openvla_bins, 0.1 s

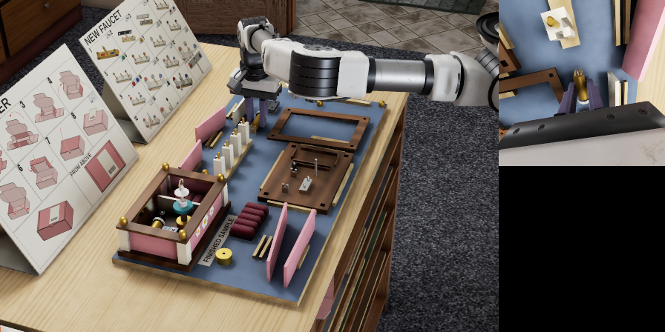R 17 -108 1939, 3 82 57, -94 -17 30, 20. Base. Camera 1060, -2 -82 -57

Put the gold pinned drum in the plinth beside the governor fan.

128 128 128 128 128 128 35 128 128 128
